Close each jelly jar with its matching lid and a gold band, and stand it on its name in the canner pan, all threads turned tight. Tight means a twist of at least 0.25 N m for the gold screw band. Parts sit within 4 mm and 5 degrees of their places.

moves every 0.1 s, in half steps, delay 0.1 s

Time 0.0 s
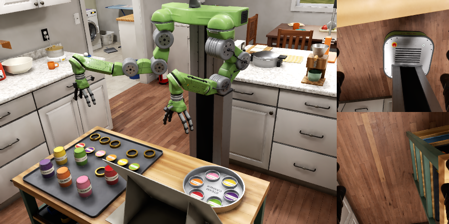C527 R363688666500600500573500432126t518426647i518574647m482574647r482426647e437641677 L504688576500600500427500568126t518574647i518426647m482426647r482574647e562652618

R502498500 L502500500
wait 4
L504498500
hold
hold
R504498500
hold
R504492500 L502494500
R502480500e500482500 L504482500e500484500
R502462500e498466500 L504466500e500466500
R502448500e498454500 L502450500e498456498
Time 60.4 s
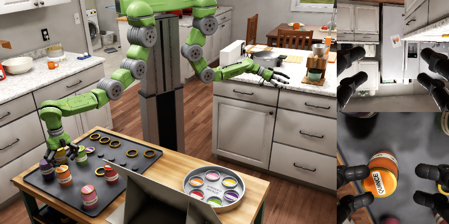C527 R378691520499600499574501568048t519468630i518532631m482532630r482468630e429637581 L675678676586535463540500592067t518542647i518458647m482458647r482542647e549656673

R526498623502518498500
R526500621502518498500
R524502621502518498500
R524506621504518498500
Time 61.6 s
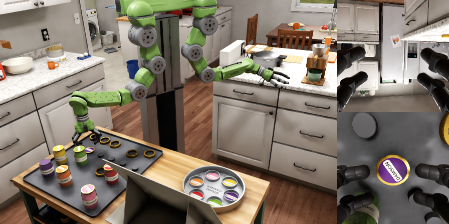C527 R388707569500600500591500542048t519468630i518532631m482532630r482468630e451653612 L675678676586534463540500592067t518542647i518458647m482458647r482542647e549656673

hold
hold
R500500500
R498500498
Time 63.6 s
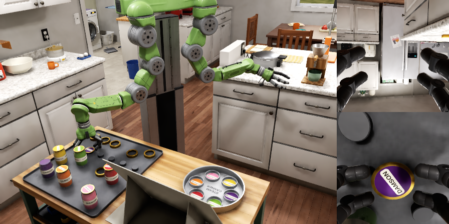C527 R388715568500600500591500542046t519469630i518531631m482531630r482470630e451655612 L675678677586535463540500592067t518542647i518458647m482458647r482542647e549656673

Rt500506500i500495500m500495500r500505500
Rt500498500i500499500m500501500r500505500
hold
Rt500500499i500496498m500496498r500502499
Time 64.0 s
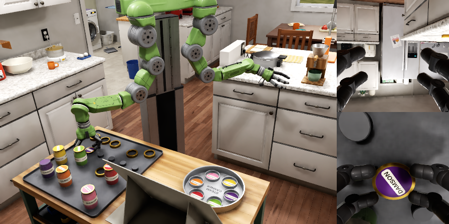C527 R388715568500600500591500542037t519473630i518526631m482527631r482475631e451655612 L675678677586535463540500592067t518542647i518458647m482458647r482542647e549656673

Rt500503499i500493498m500493498r500504498
Rm500493498
Ri500495499m500495499
R500496500t500502499i500497499m500496499r500503499
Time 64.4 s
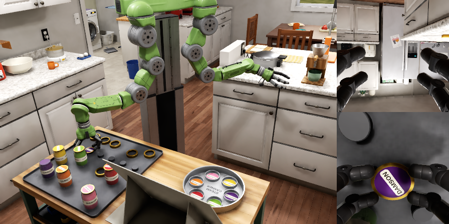C527 R388715568500600500591500542035t519473630i518524631m482525630r482474631e451655612 L675678677586535463540500592067t518542647i518458647m482458647r482542647e549656673

R500476500500498500500
R498450498
R494422494500496500500
R487406485500494500500i500496498r500504498
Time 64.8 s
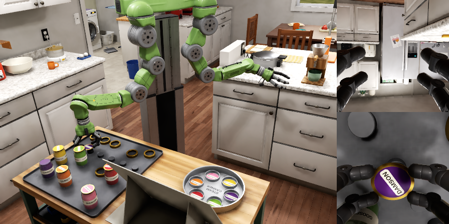C527 R388706567500600500590500544035t519473630i518524631m482525630r482474631e450653611 L675678676586534463540500592067t518542647i518458647m482458647r482542647e549656673

R473402471500492500500t500503499
R462412456500492498500i500495498m500495498r500505498
R447430438500492498500i500496498r500504498
R437450427500494498500t500502500i500497499m500497499r500503499
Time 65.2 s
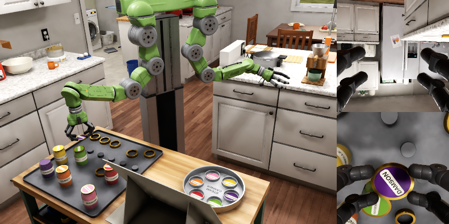C527 R380689559500600500587500549035t519473630i518524630m482525630r482474630e440644603 L675678677586534463540500592067t518542647i518458647m482458647r482542647e549656673

R432470421500494500500m500496499r500504499
R430484417500492500500t500503499i500496498
R430494417500492502500m500495499r500505498
R430496417498492502500i500495498
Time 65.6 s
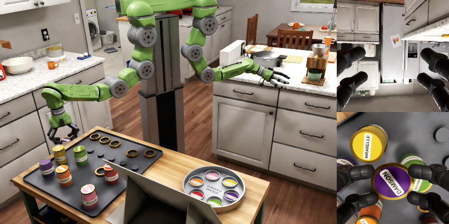C527 R366685542501600501585498553035t519473630i518524630m482525630r482474631e424635589 L675678676586534463540500592067t518542647i518458647m482458647r482542647e549656673

R430500417498494502500
R432502421496494502500
R447508438496496504500m500495498
R464514458496496504500
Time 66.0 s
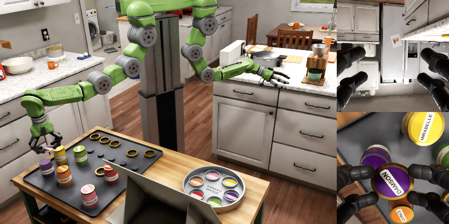C527 R353686526502600501582498557035t519473630i518524630m482524630r482474631e411622576 L674678676586534463540500592067t518542647i518458647m482458647r482542647e549656673

R483510479
hold
hold
Ri500497499m500497499r500504499
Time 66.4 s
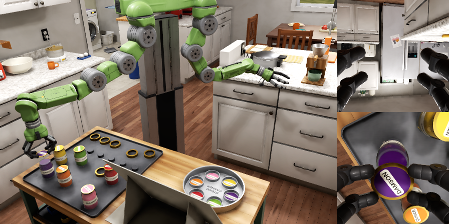C527 R350687524501600501582499558035t519473630i518524630m482524630r482474631e409619573 L675678676586534463540500592067t518542647i518458647m482458647r482542647e549656673

R500504504
R498518504
R498532506
R498538506
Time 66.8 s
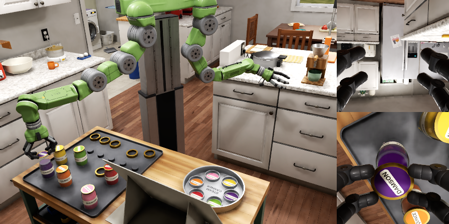C527 R350691524500600500582499558035t519473630i518524630m482525630r482474631e408620574 L674678676586534463540500592067t518542647i518458647m482458647r482542647e549656673

R500536506
R502528504
R502518502
R500510500
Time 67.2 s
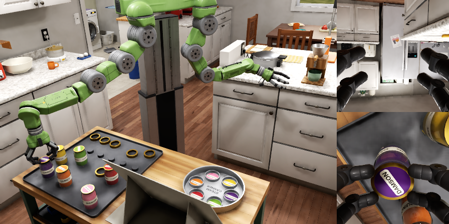C527 R350697524500600500582500558035t519473630i518524630m482525630r482474631e408621573 L675678676586534463540500592067t518542647i518458647m482458647r482542647e549656673

R502506502
hold
hold
hold
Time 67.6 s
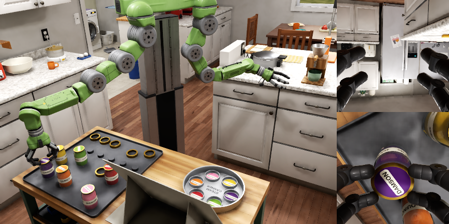C527 R350698524500600500582500558035t519473630i518524630m482525630r482474631e408621573 L675678676586534463540500592067t518542647i518458647m482458647r482542647e549656673

hold
Rt500502499i500498499m500498499r500503499
Rt500501500i500499500m500499500r500501500
Rt500499500i500501500m500501500r500499500
Rt500498500r500498500
Rt500497500i500503500m500503500r500497500
Rt500497500i500503500m500503500r500497500
Rt500495500i500507500m500506500r500494500
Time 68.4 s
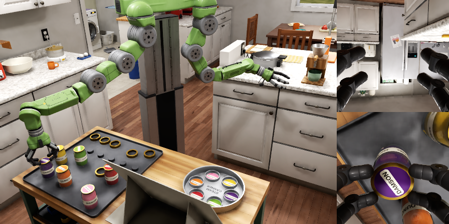C527 R350698524500600500582500558039t519471630i518526630m482526630r482473630e408621573 L675678676586534463540500592067t518542647i518458647m482458647r482542647e549656673

Rt500497500m500505500
Rr500497500
hold
R500494502
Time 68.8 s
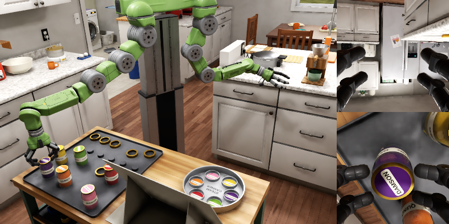C527 R350698524500600500582500558048t519468630i518532630m482531630r482468630e408621573 L674678676586534463540500592067t518542647i518458647m482458647r482542647e549656673

R500478502
R502458502
R502450502
R502454502
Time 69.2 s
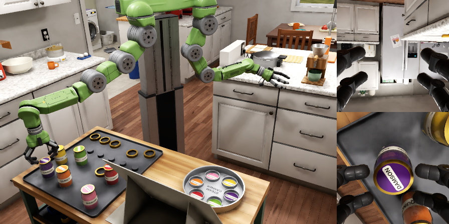C527 R350693524500600500582500558049t519468630i518532630m482532630r482468630e409621574 L674678676586534463540500592067t518542647i518458647m482458647r482542647e549656673

R502470502
hold
hold
R500498502
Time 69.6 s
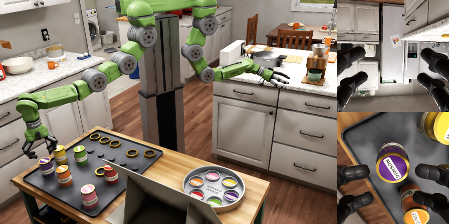C527 R350688524500600500582500558049t519468630i518532630m482532630r482468630e409621574 L675678676586535463540500592067t518542647i518458647m482458647r482542647e549656673

hold
Rt499496506i500505506m500505506r500495506
Rt499487513i500518514m500518514r500482514
Rt500471516i500532516m500533516r500468516
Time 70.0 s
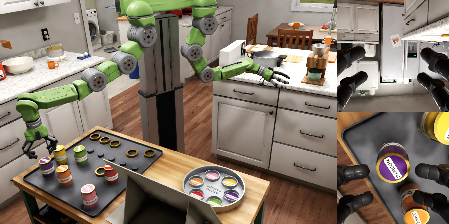C527 R350688524500600500582500558051t519467632i518533632m482533632r482467632e409620574 L674678676586534463540500592067t518542647i518458647m482458647r482542647e549656673

R502498502t500467511i500535510m500535510r500465510
Rt500475504i500523503r500477503
Rt500486499i500511499m500511499r500489499
hold
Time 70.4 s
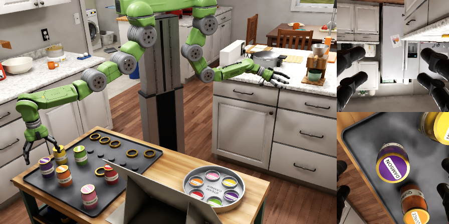C527 R350688524500600500582500558126t518430648i518573647m482572647r482428647e409620574 L675678676586534463540500592067t518542647i518458647m482458647r482542647e549656673

Ri500501500
R504498504t500505500i500497500m500497500r500503500
R513498513500498500500t500511500i500491500m500491500r500509500
R525498523500494500500t500512500i500488500m500488500r500512500
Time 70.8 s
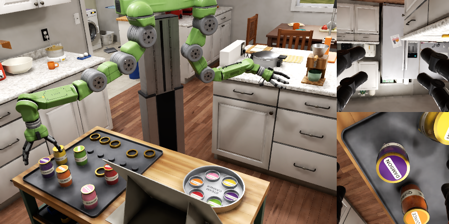C527 R350688524500600500582500558126t518427647i518573647m482573646r482427646e409621574 L675678676586534463540500592067t518542647i518458647m482458647r482542647e549656673

R540496536500488500500t500509500i500489500m500489500r500511500
R554496545500484500500t500506500i500489500m500489500r500511500
R562498551500482500500t500505500i500489500m500488500r500512500
R566498555502480500500t500505500i500489500m500488500r500512500
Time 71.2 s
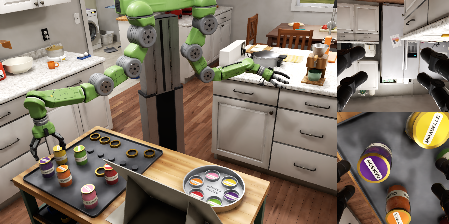C527 R357688530500600500577501563102t518441647i518559647m482559647r482441647e416630581 L674678676586535463540500592067t518542647i518458647m482458647r482542647e549656673

R565500557502480498500t500506500i500489500m500488500r500511500
R566500555502480498500t500507500i500489500m500488500r500512500
R564500555502480498500t500508500i500489500m500490500r500510500
R566500555502480498500t500508500i500495500m500495500r500505500
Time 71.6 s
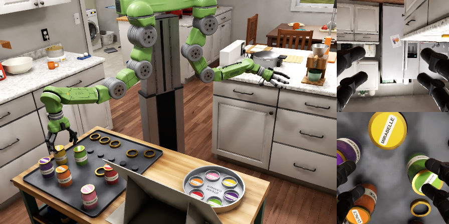C527 R372687543499600499567501574079t518449647i518544647m482543647r482457647e432640593 L675678676586535463540500592067t518542647i518458647m482458647r482542647e549656673

R566500555502480498500t500508500i500495500m500497500r500504500
R566500555502480498500t500509500m500498500r500502500
R564500555502480498500t500500499i500494499m500494499r500506499
R564502555502482498500t500501500i500499500m500499500r500501500
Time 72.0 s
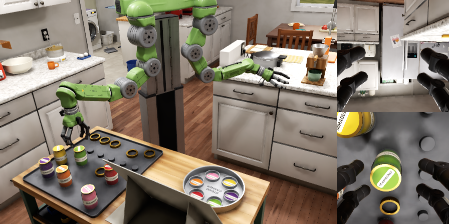C527 R385687554499600499556501583063t518460647i518538647m482539647r482462647e444644604 L675678676586535463540500592067t518542647i518458647m482458647r482542647e549656673

R564502555502482498500t500502500i500498500m500498500r500502500
R566502555502480498500t500504500i500502500m500502500r500498500
R566504555502480498500
R564508555502480498500
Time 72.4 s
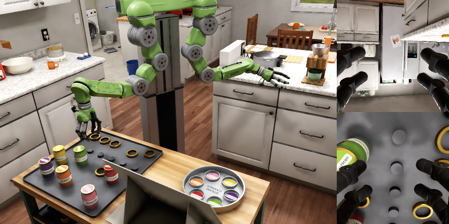C527 R397687563499600500546501589060t518461647i518537647m482537647r482463647e454645612 L675678677586535463540500592067t518542647i518458647m482458647r482542647e549656673

R562514553502480498500
R562520553500480498500
R558532549500480498500
R552544544502482498500
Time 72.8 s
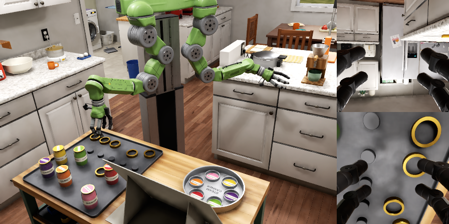C527 R412690575499600499531501595060t518462647i518538646m482538646r482462646e470646626 L675678677586535463540500592067t518542647i518458647m482458647r482542647e549656673

R538558534502482498500e542502538 Le500502500
R527564523502484498500
R514558511500488500500
R504542504500492500500
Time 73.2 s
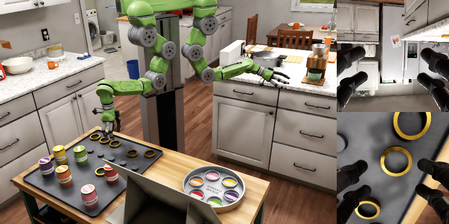C527 R419700581500600500520500598060t518462647i518538646m482538646r482462646e476646631 L675678677586535463540500592067t518542647i518458647m482458647r482542647e549656673

R498524502
hold
R500500500
R500498500
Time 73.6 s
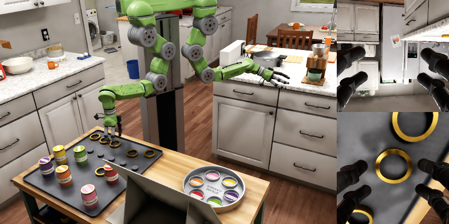C527 R419706582500600500517500599060t518462647i518538646m482538646r482462646e477648632 L675678677586535463540500592067t518542647i518458647m482458647r482542647e549656673

R500502500
R498514502
R498526502
R498534502
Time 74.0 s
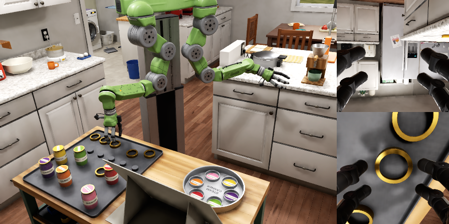C527 R419708582500600500517500599060t518462647i518538646m482538646r482462646e477649632 L675678677586535463540500592067t518542647i518458647m482458647r482542647e549656673

R498534502
R500528502
R500518500
hold
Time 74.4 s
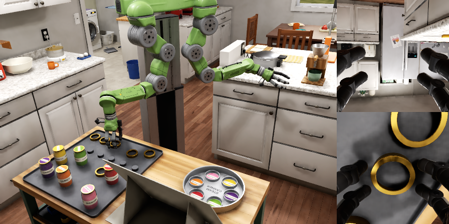C527 R419714582500600501517499599060t518462647i518538646m482538646r482462646e477650632 L675678677586535463540500592067t518542647i518458647m482458647r482542647e549656673

hold
hold
Rt500506500i500494500m500494500r500506500
Rt500511500i500489500m500489500r500511500
Rt500512500i500488500m500488500r500512500
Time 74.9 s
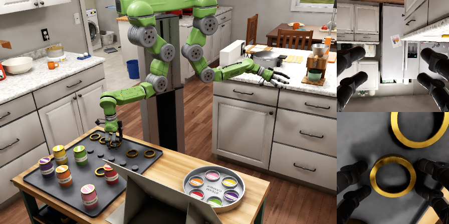C527 R419714582500600500517500599055t518465647i518536646m482536646r482464646e477651632 L675678677586535463540500592067t518542647i518458647m482458647r482542647e549656673

Rt500503500i500496500m500496500r500504500
Rt500514495i500480494m500480494r500519494
Rt500525490i500464485m500464485r500535485
Rt500532486i500457479m500456479r500543479
Rm500458480r500541481
